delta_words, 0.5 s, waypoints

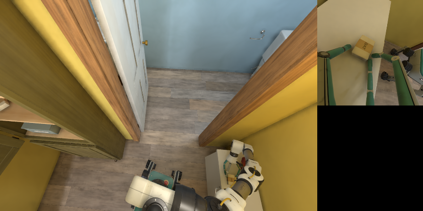R 567 1295 33, -11 72 -68, -98 5 21, 51, tips 0 -74 199, 10 5 200, -9 5 199. Base. Camera 1817, -1 88 48, 100 1 0

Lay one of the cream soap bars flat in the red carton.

R down 4 near 1 tipaway 0 close 7t500512501i500500500m499501500 B500500500
